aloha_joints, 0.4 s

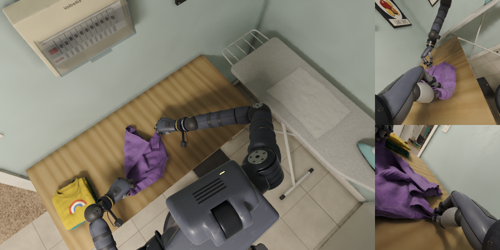R joints 44 45 -82 93 19 -11 40, 535 -104 27, 25 25 -93, 67 65 36, 0, tips 14 39 125, 21 50 125, 2 47 125, -13 47 122, -28 49 109. L joints -8 29 -4 109 79 -71 -64, 381 158 66, 5 -34 -94, -30 89 -34, 0, tips 13 -42 125, 22 -49 125, 6 -52 126, -13 -47 122, -27 -49 109. Torso joints 801. Base. Camera 81 70 1266, 30 -24 -92, -62 -78 0
[-0.137, 0.498, -0.073, 1.911, 1.383, -1.244, -1.115, 0.00, 0.013, -0.042, 0.125, 0.022, -0.049, 0.125, 0.006, -0.052, 0.126, -0.013, -0.047, 0.122, -0.027, -0.049, 0.109, 0.762, 0.788, -1.436, 1.615, 0.325, -0.197, 0.702, 0.00, 0.014, 0.039, 0.125, 0.021, 0.050, 0.125, 0.002, 0.047, 0.125, -0.013, 0.047, 0.122, -0.028, 0.049, 0.109, 0.801, 0.000, 0.000, 0.000]

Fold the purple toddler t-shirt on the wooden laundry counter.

[-0.136, 0.499, -0.073, 1.914, 1.383, -1.245, -1.110, 0.00, 0.020, -0.076, 0.106, 0.019, -0.029, 0.115, 0.005, -0.040, 0.120, -0.013, -0.047, 0.122, -0.027, -0.049, 0.109, 0.818, 0.829, -1.418, 1.768, 0.364, -0.471, 0.785, 0.00, 0.020, 0.075, 0.106, 0.019, 0.029, 0.116, 0.005, 0.039, 0.121, -0.013, 0.047, 0.122, -0.028, 0.049, 0.109, 0.802, 0.000, 0.000, 0.000]
